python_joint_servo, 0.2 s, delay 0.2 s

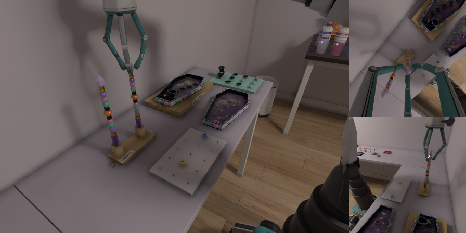R joints 105 16 -83 90 100 -100 -118, 601 36 277, 0 0 -100, -97 -23 0, 27, tips 0 -20 199, 17 10 200, -17 10 200. Torso joints 297. Camera 167 430 492, 47 -67 -57, -83 -56 -3
arm.servo_j([1.840, 0.273, -1.440, 1.566, 1.752, -1.752, -2.053])
arm.gripper.move(0.027)
arm.move_thumb(0.000, -0.020, 0.199)
arm.move_index(0.017, 0.010, 0.200)
arm.move_middle(-0.017, 0.010, 0.200)
torso.move(0.297)

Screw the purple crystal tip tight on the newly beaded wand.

arm.servo_j([1.836, 0.273, -1.437, 1.563, 1.752, -1.756, -2.074])
arm.gripper.move(0.005)
arm.move_thumb(0.000, -0.013, 0.199)
arm.move_index(0.013, 0.007, 0.200)
arm.move_middle(-0.012, 0.007, 0.200)
